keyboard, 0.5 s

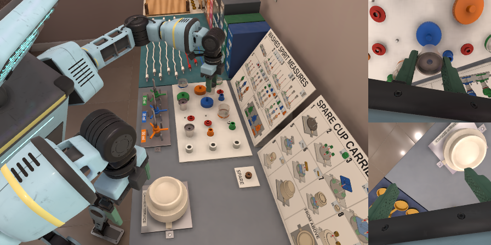R -138 518 279, 0 100 0, 41 0 91, 110. L 89 651 849, 0 100 0, 51 0 86, 39. Base. Camera 755, -3 71 70, 100 4 0

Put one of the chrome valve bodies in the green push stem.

L> a105 r39 w18 q15 x6
